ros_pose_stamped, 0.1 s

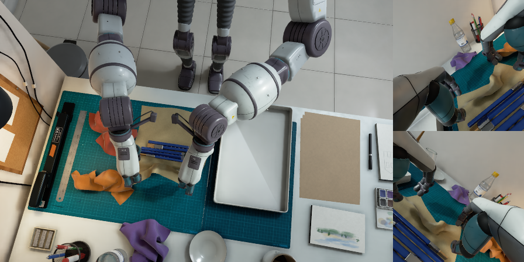R 783 -139 52, 1 0 -100, 99 14 1, 41, tips 22 28 153, 30 89 154, 6 89 154. L 781 45 54, 2 1 -100, -99 14 -2, 38, tips 22 -30 153, 30 -86 154, 6 -89 154. Base. Camera 924 78 1038, -29 -3 -96, -14 99 1
right_pose: {position: {x: 0.7827, y: -0.1392, z: 0.0517}, orientation: {x: 0.657, y: 0.754, z: 0.004, w: 0.003}}
right_gripper: {position: 0.0409}
right_thumb: {thumb_x: 0.0216, thumb_y: 0.0275, thumb_z: 0.1527}
right_index: {index_x: 0.0297, index_y: 0.0886, index_z: 0.1544}
right_middle: {middle_x: 0.0058, middle_y: 0.0890, middle_z: 0.1542}
left_pose: {position: {x: 0.7806, y: 0.0451, z: 0.0535}, orientation: {x: -0.656, y: 0.755, z: -0.003, w: 0.009}}
left_gripper: {position: 0.0375}
left_thumb: {thumb_x: 0.0216, thumb_y: -0.0298, thumb_z: 0.1528}
left_index: {index_x: 0.0298, index_y: -0.0862, index_z: 0.1539}
left_middle: {middle_x: 0.0060, middle_y: -0.0892, middle_z: 0.1541}
base: {forward: 0.0000, left: 0.0000, turn_left: 0.000}

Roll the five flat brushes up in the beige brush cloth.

right_pose: {position: {x: 0.7820, y: -0.1380, z: 0.0386}, orientation: {x: 0.657, y: 0.754, z: 0.004, w: 0.004}}
right_gripper: {position: 0.0418}
right_thumb: {thumb_x: 0.0217, thumb_y: 0.0268, thumb_z: 0.1527}
right_index: {index_x: 0.0297, index_y: 0.0891, index_z: 0.1544}
right_middle: {middle_x: 0.0058, middle_y: 0.0889, middle_z: 0.1543}
left_pose: {position: {x: 0.7816, y: 0.0466, z: 0.0412}, orientation: {x: -0.654, y: 0.756, z: -0.003, w: 0.006}}
left_gripper: {position: 0.0419}
left_thumb: {thumb_x: 0.0214, thumb_y: -0.0270, thumb_z: 0.1535}
left_index: {index_x: 0.0298, index_y: -0.0897, index_z: 0.1544}
left_middle: {middle_x: 0.0060, middle_y: -0.0888, middle_z: 0.1541}
base: {forward: 0.0001, left: 0.0002, turn_left: 0.000}
